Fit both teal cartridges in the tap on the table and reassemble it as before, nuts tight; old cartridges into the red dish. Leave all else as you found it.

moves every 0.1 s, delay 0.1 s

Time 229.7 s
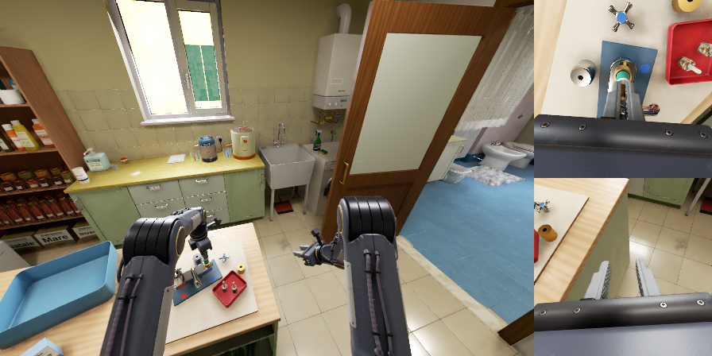C531 R532671384449564557575500566034e548563319 L429674378500600500564500423005e442573313

hold
hold
L500505499
L500509499
L500512499
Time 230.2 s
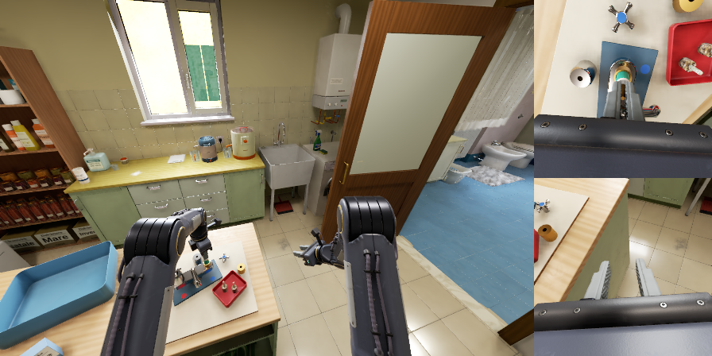C531 R532671384449564557575500566034e548563320 L429675378500600500564500423005e442573314

L500513499e495507505
L500513499e495507505
L499513499e498508505
L500516499
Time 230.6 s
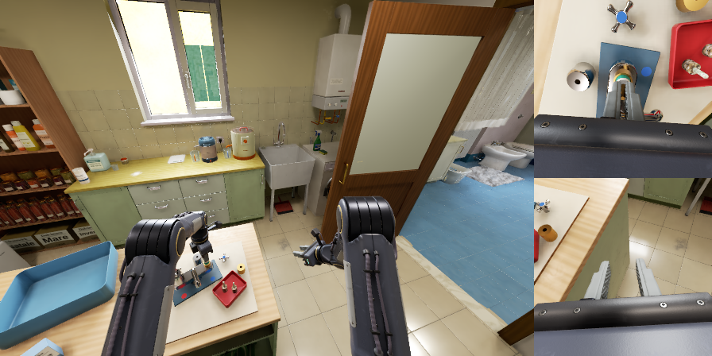C531 R532672385449564557575500566034e547563320 L429679379500600500564500423005e440575315

L500520498
L500520498
hold
hold
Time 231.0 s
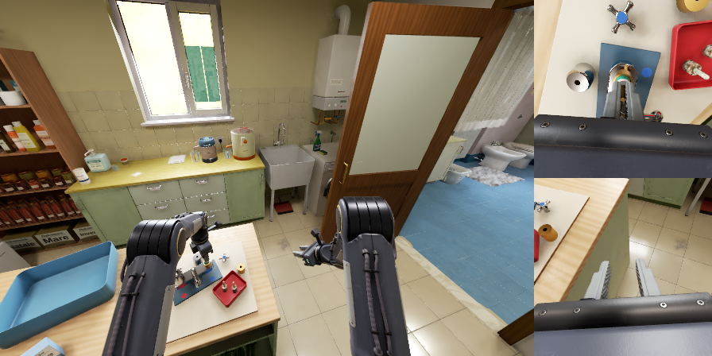C531 R532672385449564557575500566034e547564321 L429680380500600500564500423005e440576317

L499513498
L499508498
L499504498500500500500
L500500498500500500518
hold
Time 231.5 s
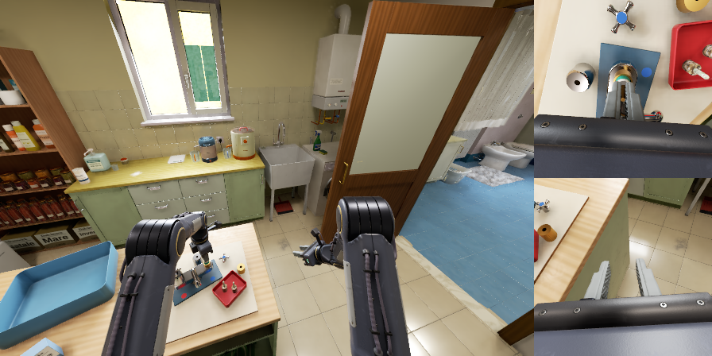C531 R532672385449564557575500566034e547563320 L429679379500600500564500423005e440575315

L500499498
hold
L501497499500500500526
L508493500
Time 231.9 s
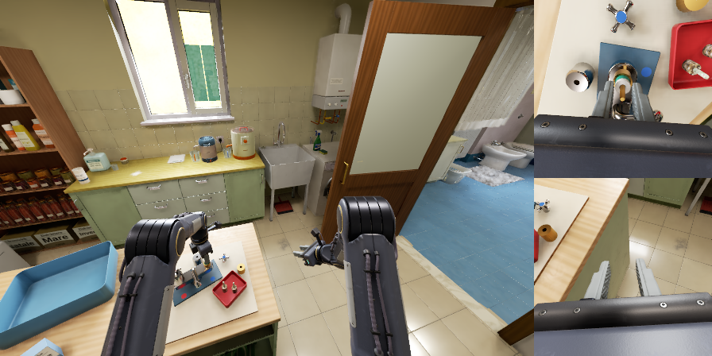C531 R532671384449564557575500566034e548563320 L429679378500600500564500423023e441575315

L519489500
L535493500
L549501500
L556506501
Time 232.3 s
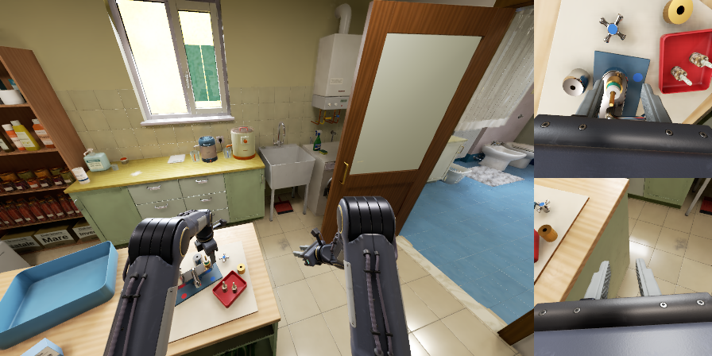C531 R532671384449564557575500566034e548563320 L437677379500600500564500423049e445573314

L556507502
L549514501
L541522500
L525526500
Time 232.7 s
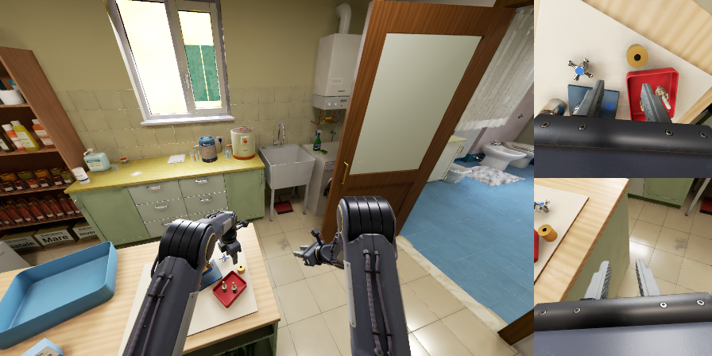C531 R532671384449564557575500566034e547563320 L460681379500600500564500423049e458577315

L509524499
L500515499
L499505499
hold
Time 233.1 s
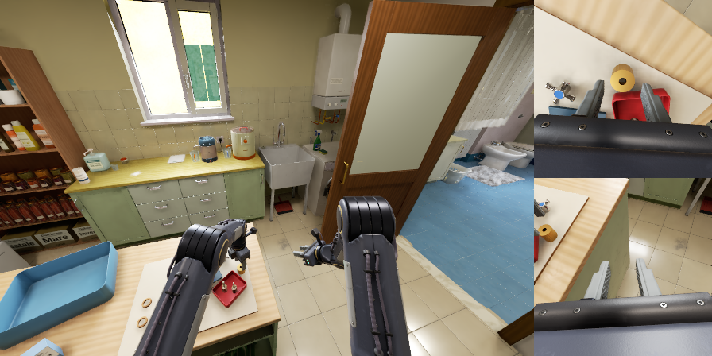C531 R532671384449564557575500566034e547563319 L467690379500600500564500423049e463583317

hold
L500503500
L500508500
L500517499
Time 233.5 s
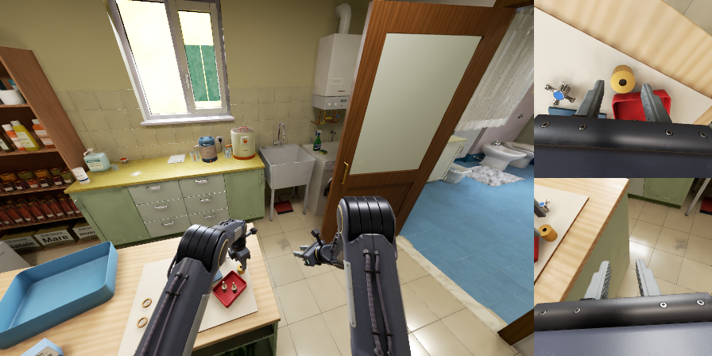C531 R532671384449564557575500566034e547563320 L467691380500600500564500423049e463584318

L499523499
L499521499
L499514499
L500506499
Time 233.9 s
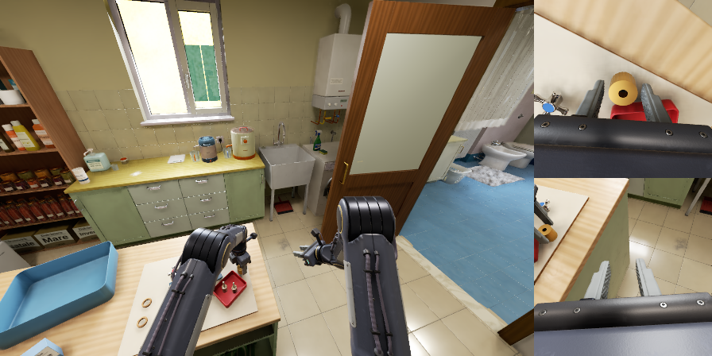C531 R532672384449564557575500566034e547563320 L467699380500600499564500423049e463589320

hold
hold
L500499499501500500460
L499499499501500500460
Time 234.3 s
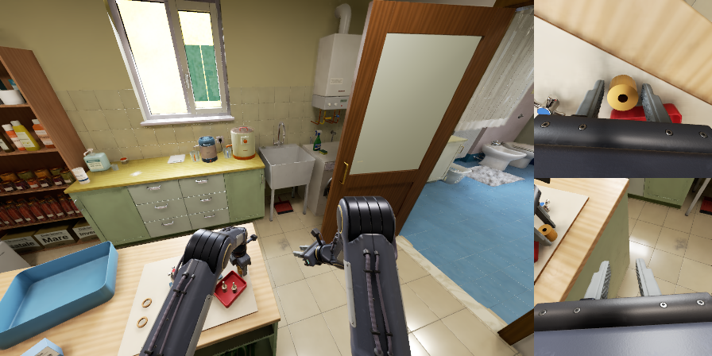C531 R532671384449564557575500566034e547563320 L467701380500600500564500423049e463591321

L499499499500500500460
hold
hold
L500499499500500500464
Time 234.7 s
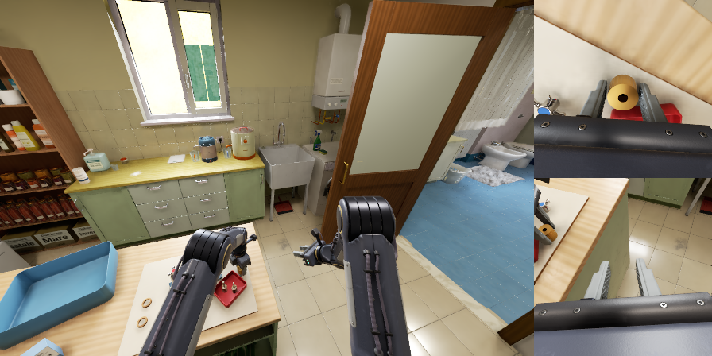C531 R532671384449564557575500566034e547563320 L467701380500600500564500423036e463590321

L500497499
L499485499
L495471499500499500500
L483464499500494500500
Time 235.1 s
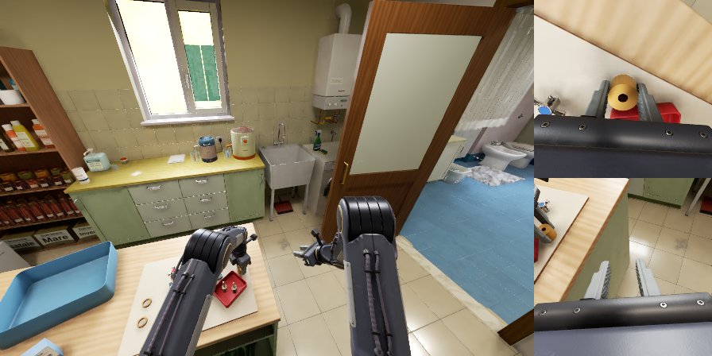C531 R532672384449564557575500566034e547563319 L467699380500600500564500423036e463589320

L470465498500488500500
L461465497500484500500
L456466496500482500500
L454465497500481500500
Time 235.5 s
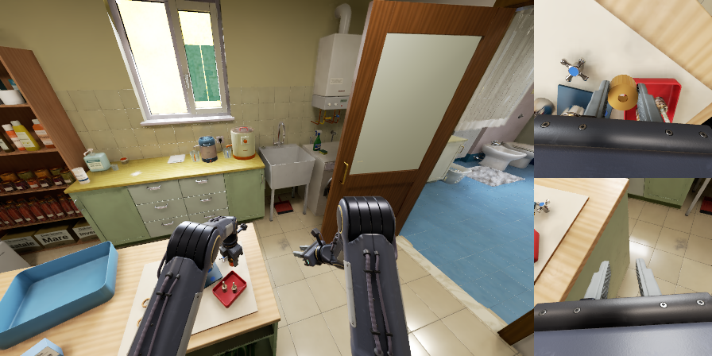C531 R532671384449564557575500566034e547563320 L456684379500600500575500434035e458578316

L453465498500481500500
L457468497500482500500
L461473497500483500500
L472489498500488500500
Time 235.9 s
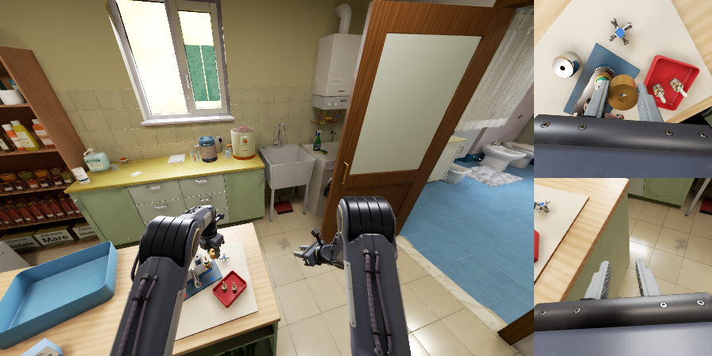C531 R532671384449564557575500566034e548563320 L437670378500600500590500457035e450571312

L486507499
L495510499
hold
hold
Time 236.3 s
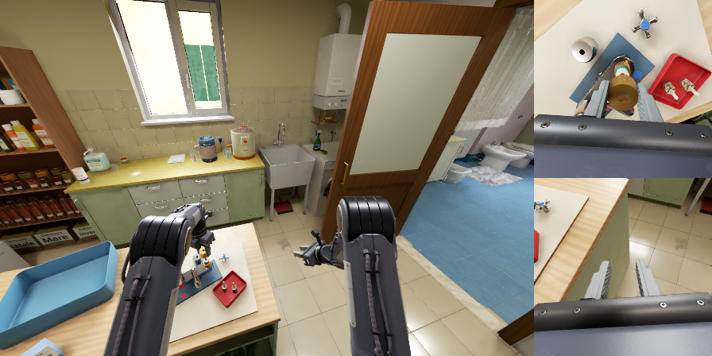C531 R532672384449564557575500566034e548563320 L429670378500600500594500467035e446571312

hold
L500503500
L500509501
L500518500
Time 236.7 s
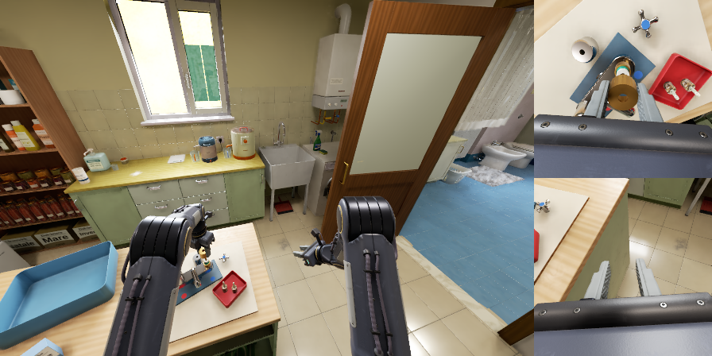C531 R532671384449564557575500566034e548563320 L429670378500600500594500466035e446571312

L500524499
L500524499
L500520499
L500514499
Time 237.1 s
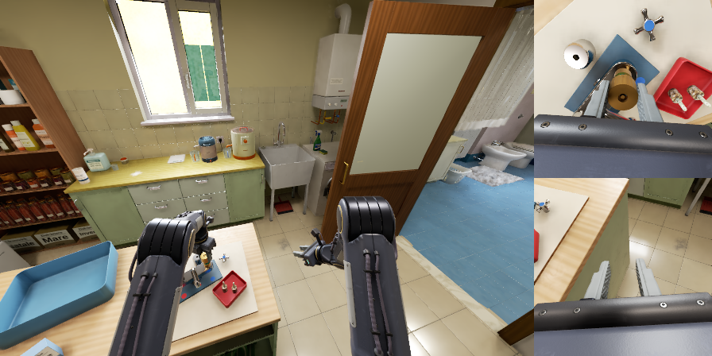C531 R532671384449564557575500566034e548563320 L429680378500600500594500466035e446576316

L500510499500503500500
L500505499500522500500
L500501499500543500500
L500501499500554500500
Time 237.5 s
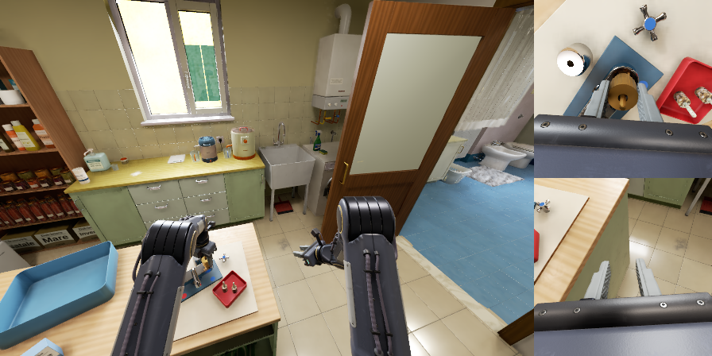C531 R532671384449564557575500566034e548563320 L429684378500600500589500455036e445579317

L500501499500556500500e479501499
L500501499500555500500
L500501500500555500500
L500501500500556500500
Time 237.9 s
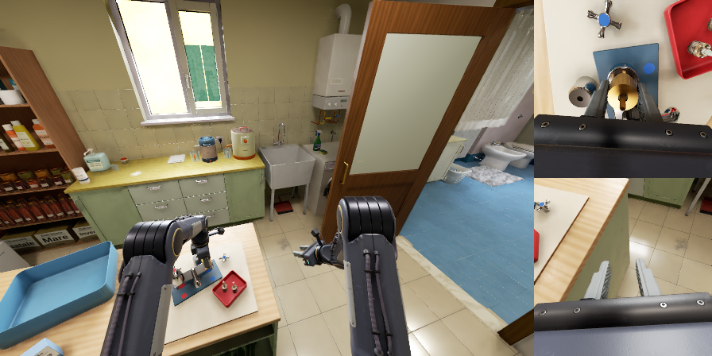C531 R532671384449564557575500566034e548563320 L429684378500600500530500405035e437578316

L500501500500555500500
L500501500500555500500
L500501500500555500500
L500501500500555500500
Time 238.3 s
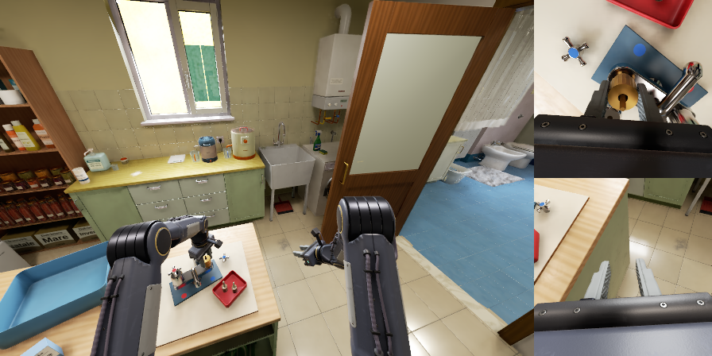C531 R532671384449564557575500566034e548563320 L429684378500600500451500413035e430578315

L500501500500555500500
L500501500500555500500
L500501500500555500500
L500501500500556500500
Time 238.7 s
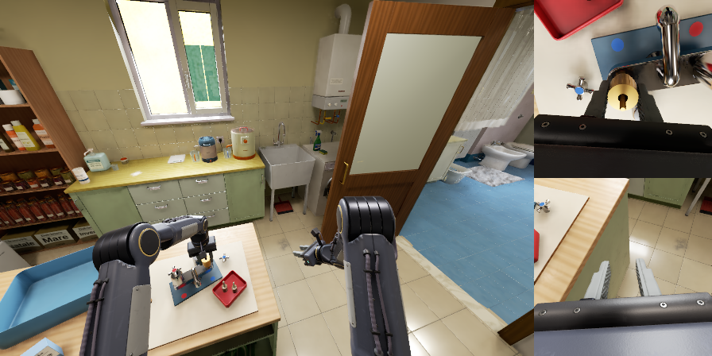C531 R532671384449564557575500566034e548563320 L429684378500600500403500475035e424580315

L500501500500556500500
L500501500500556500500
L500501500501555500500
L501501500501556500500
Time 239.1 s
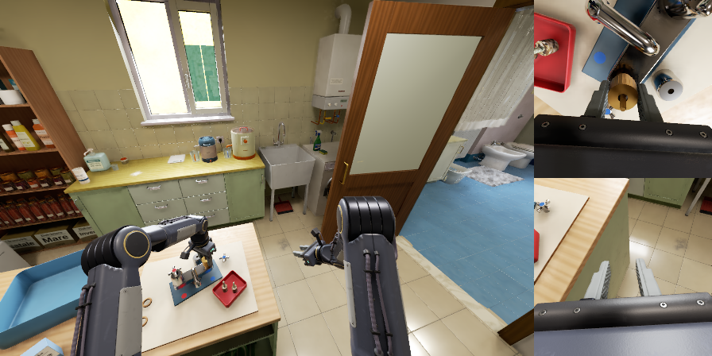C531 R532671384449564557575500566034e548563320 L429684378500600500415500553035e418582314

L501501500500555500500
L501501500500555500500
L501501500501556500500e486512500
L501501500501556500500
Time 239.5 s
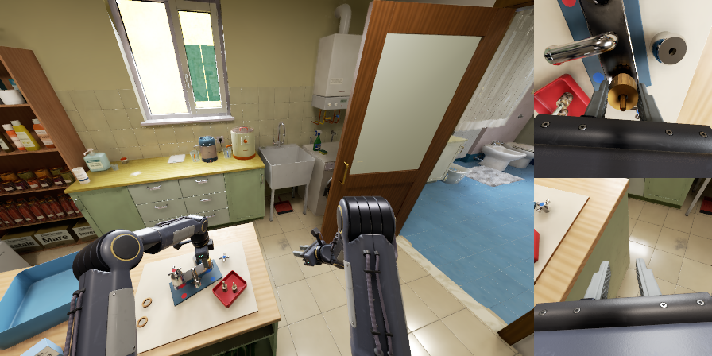C531 R532671384449564557575500566034e548563320 L429684378500600500481500598035e413585313

L501501500501556500500
L501501500501556500500
L501501500501555500500
L501501500501555500500
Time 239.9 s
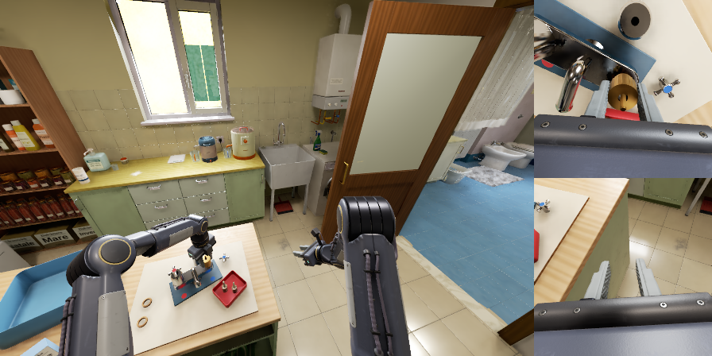C531 R532671384449564557575500566034e548563320 L429684378500600500559500581035e408588312

L501501499500555500500
L501501499500555500500
L500501499501552500500
L500501499501534500500
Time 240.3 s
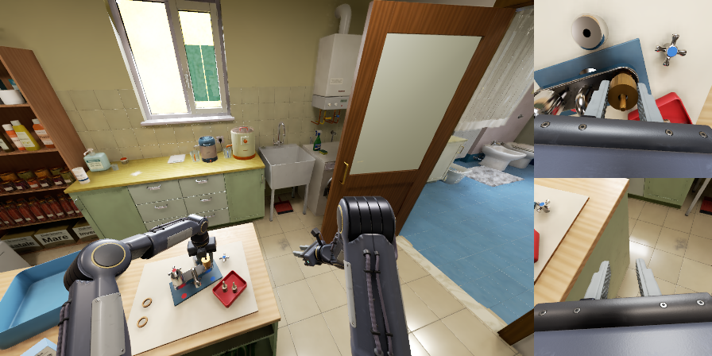C531 R532671384449564557575500566034e548563320 L429684378500600500599500514035e404592312

L500501499500514500500
hold
hold
L500499499
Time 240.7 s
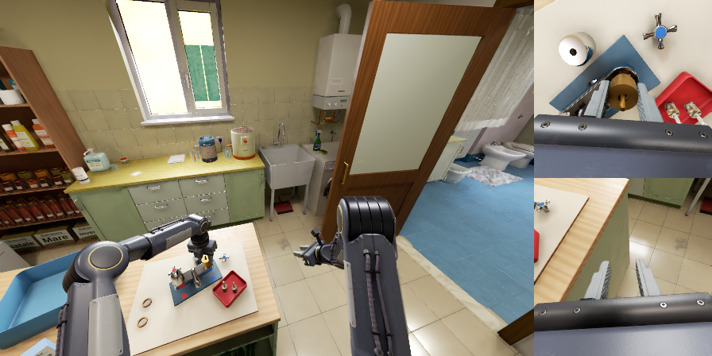C531 R532671384449564557575500566034e548563320 L429684378500600500599500484035e403593312

hold
hold
hold
L500499499500500500514
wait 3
L500500499500498500500
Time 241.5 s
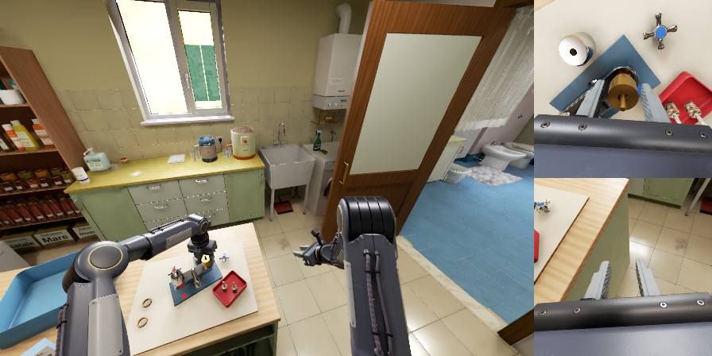C531 R532671384449564557575500566034e548563319 L429684378500600500599500484049e403593311

L500500499500482500500
L500501499500461500500
L500500499501449500500
L501500499501446500500
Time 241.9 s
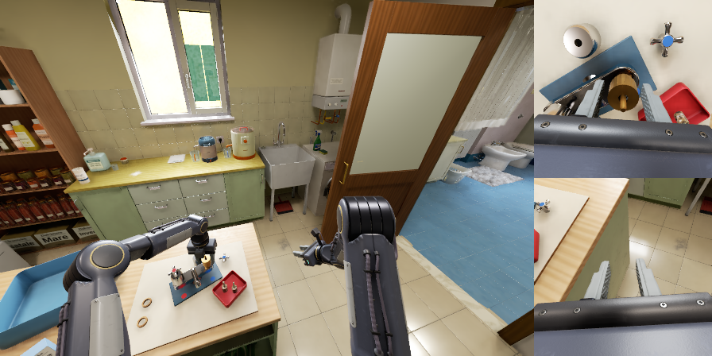C531 R532671384449564557575500566034e548563319 L429685378500600500599500512049e405592312

L501499499500446500500
L500499500500446500500
L500499500500445500500
L500499499500445500500
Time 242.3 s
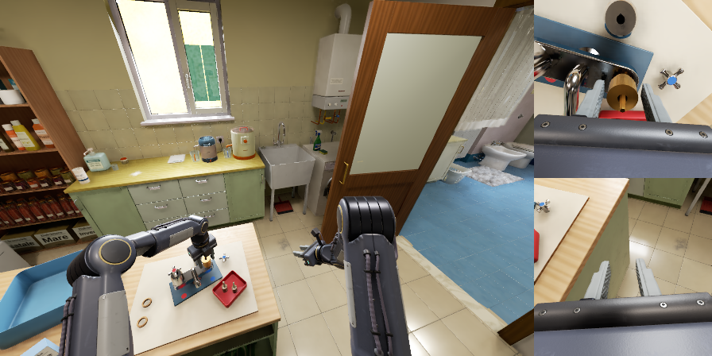C531 R532671384449564557575500566034e548563319 L429685378500600500560500580049e409588312

L500499499500445500500
L500499499500446500500e508496502
L500499499500446500500
L500499499500445500500
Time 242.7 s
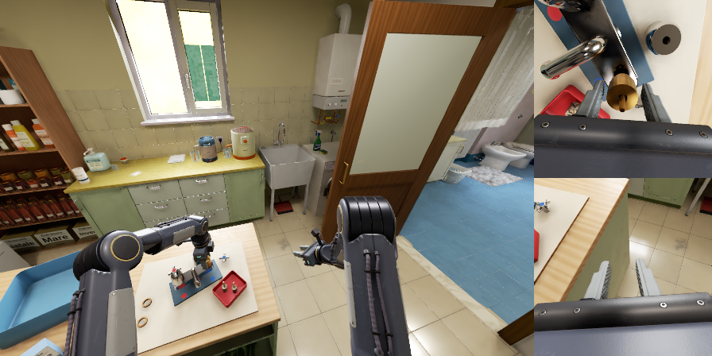C531 R532671384449564557575500566034e548563320 L429685378500600500482500598049e413585313

L500499499500445500500
L500499499500445500500
L500499499500445500500
L500499499500444500500
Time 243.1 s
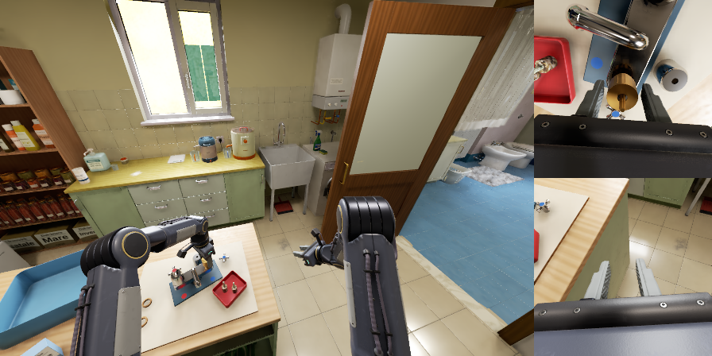C531 R532672384449564557575500566034e548563320 L429685378500600500417500556049e418582314

L500500499500444500500
L501500499501445500500
L500499499501446500500
L500499498500445500500
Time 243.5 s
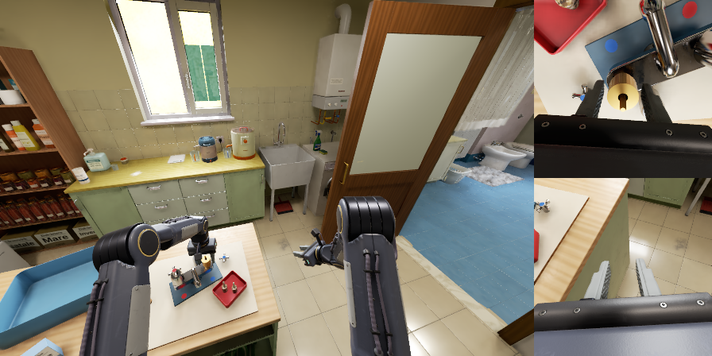C531 R532672384449564557575500566034e548563320 L429685378500600500403500477049e425580315

L500499499500445499500
L500499499500445500500
L500499499500446500500
L500500499500444500500
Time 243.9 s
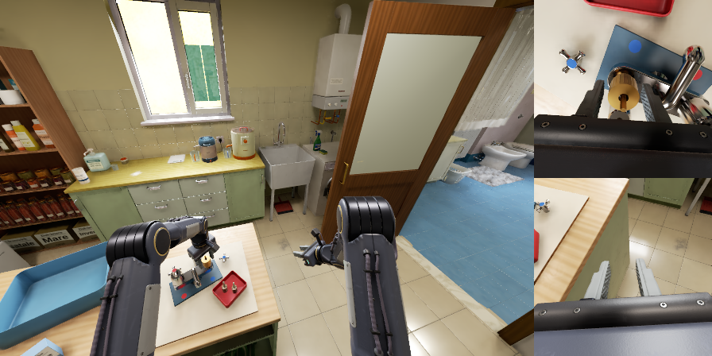C531 R532672384449564557575500566034e548563320 L429685378500600500450500414049e431578315

L500499499500445500500
L500499499500446500500
L500499499500445500500
L500500499500444500500
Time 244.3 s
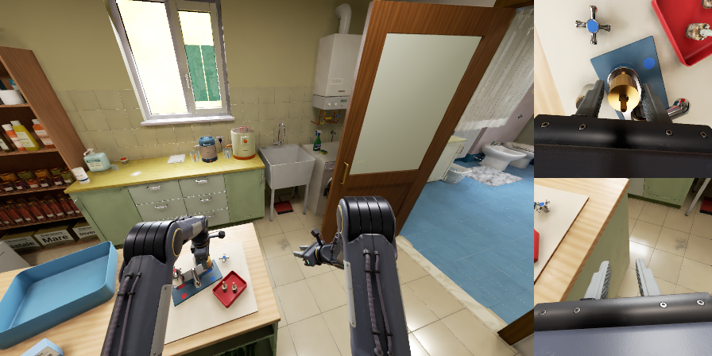C531 R532672384449564557575500566034e548563320 L429685378500600500528500404049e439578316

L500499499501445500500
L500499499501447500500
L500499499500464500500
L500500499500485500500
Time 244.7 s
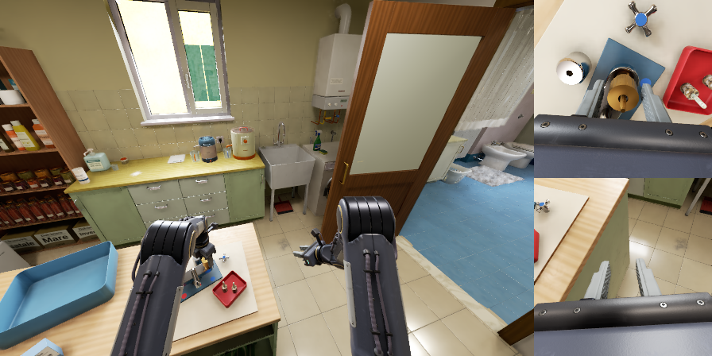C531 R532672384449564557575500566034e548563320 L429685378500600500589500455049e446579317

hold
L500499499500500500460
L500499499500501500460
L500499499500501500460
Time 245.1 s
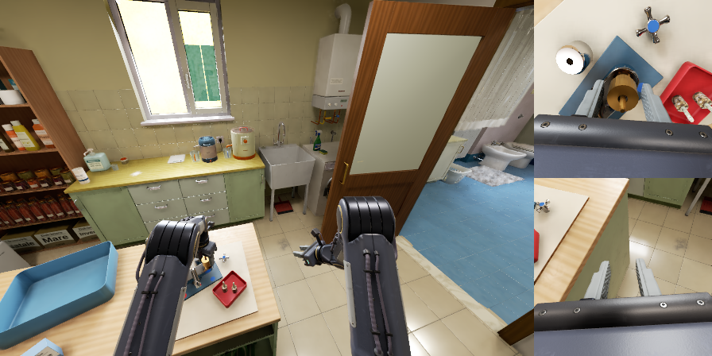C531 R532672384449564557575500566034e548563320 L429685378500600500594500467049e447579317

L500499499500500500500
hold
L500500499500500500463
L500500499500502500500
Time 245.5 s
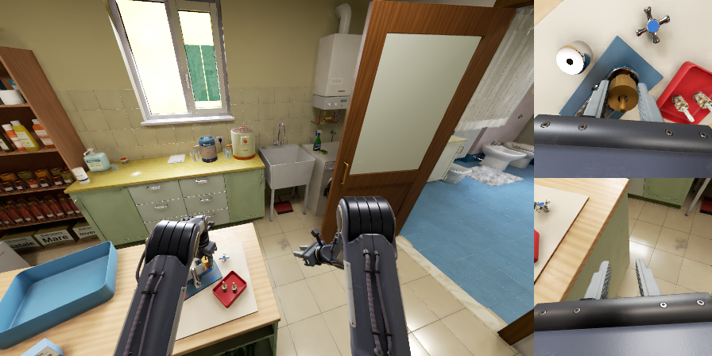C531 R532672384449564557575500566034e548563320 L429685378500600500594500467037e447579317

L500500499500518500500e490500500
L500500499500539500500
L500500499500552500500
L500500499500556500500
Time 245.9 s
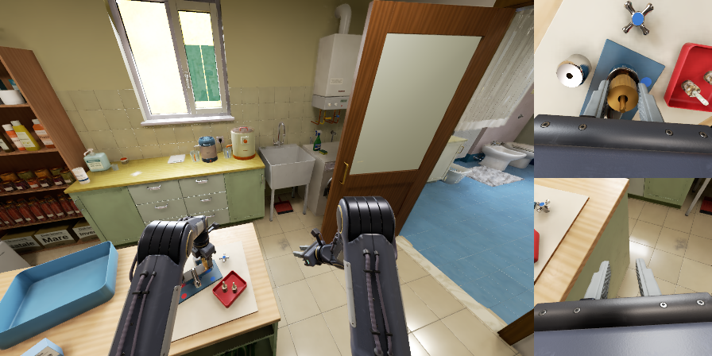C531 R532672384449564557575500566034e548563320 L429685378500600500575500434037e444579317

L499500499500555500500
L499500499500554500500
L499500499500554500500
L499500500500555500500
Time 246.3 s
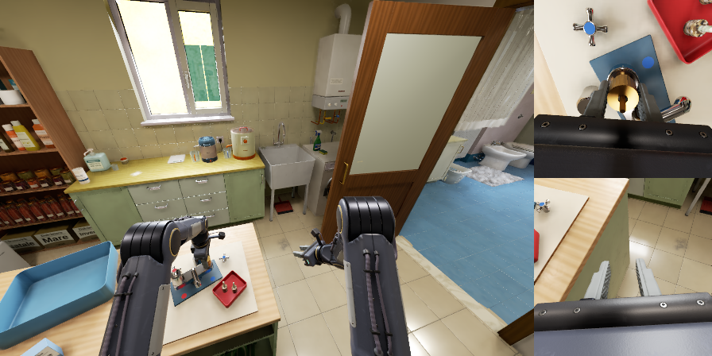C531 R532672384449564557575500566034e548563320 L429685378500600500504500400037e436578316

L499500500500555500500
L499500500500554500500
L499500500500554500500
L499500500500554500500
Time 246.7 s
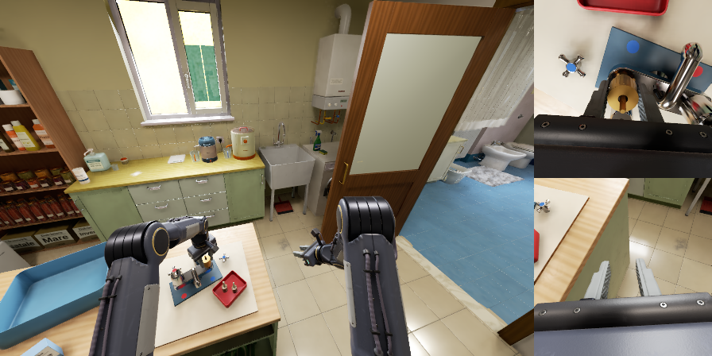C531 R532672384449564557575500566034e548563320 L429685378500600500430500429037e430579316

L499500500500556500500
L500500501500555500500
L500500501500555500500
L500500501501555500500
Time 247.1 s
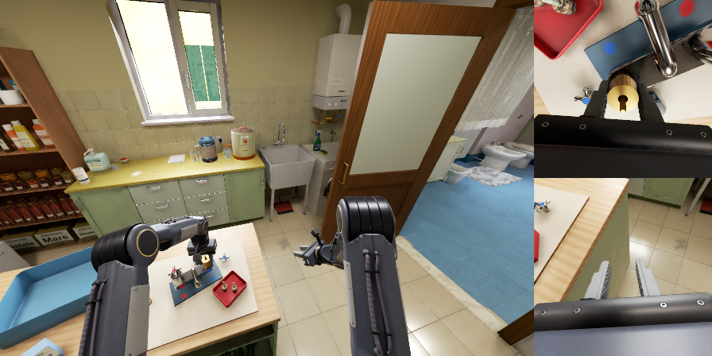C531 R532672384449564557575500566034e548563320 L429685378500600500400500503037e423580315

L500500501501554500500
L500500501500555500500
L500500501501555500500
L501500500501555500500
